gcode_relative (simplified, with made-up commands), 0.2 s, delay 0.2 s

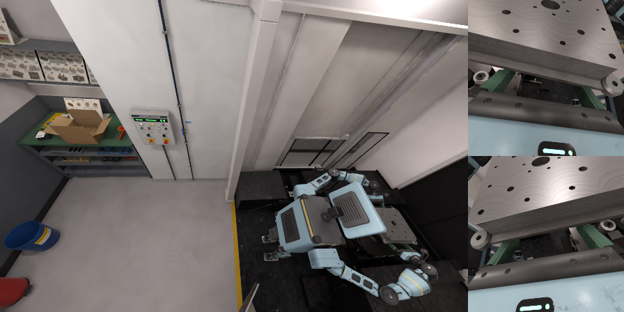R 575 -146 1299, 3 86 -51, 100 -4 -1, 110. L 574 99 1297, 4 -86 -51, -100 -4 -1, 110. Base. Camera -762 -362 2476, 9 62 -78, 99 -1 11

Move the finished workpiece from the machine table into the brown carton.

T2 G91 G1 X0.0 Y0.0 Z0.0 A0.0 B0.0 C0.0 S110.0
M100 (base) 0.0 0.0 -1.4
